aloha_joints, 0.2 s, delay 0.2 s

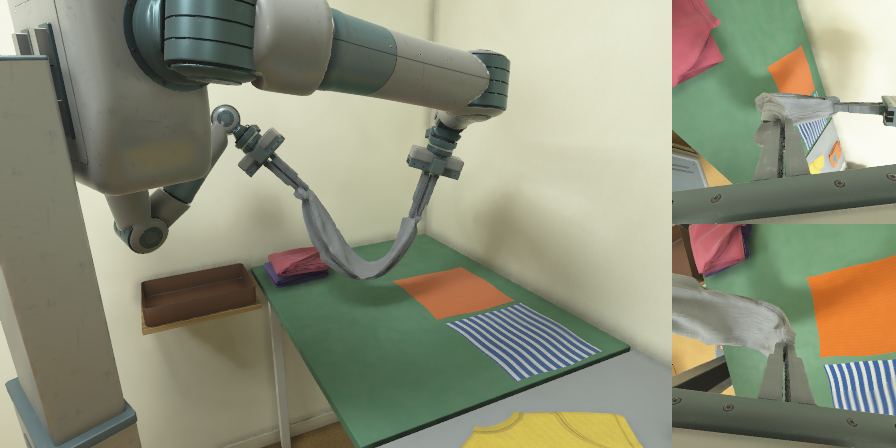R joints 79 18 -97 59 105 -75 -7, 702 -84 1050, -18 26 -95, 68 -67 -31, 4. L joints 9 15 -1 134 43 -98 73, 531 159 1113, 50 -50 -71, 51 -50 71, 4. Torso joints 945. Base. Camera -226 -726 1414, 67 67 -33, 70 -71 -3
[0.159, 0.265, -0.021, 2.334, 0.755, -1.711, 1.279, 0.03, 1.385, 0.317, -1.685, 1.035, 1.828, -1.302, -0.131, 0.03, 0.945, 0.000, 0.000, 0.000]

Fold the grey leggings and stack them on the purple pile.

[0.156, 0.265, -0.018, 2.340, 0.759, -1.711, 1.281, 0.00, 1.388, 0.317, -1.688, 1.042, 1.825, -1.305, -0.130, 0.00, 0.945, 0.026, 0.022, 0.214]
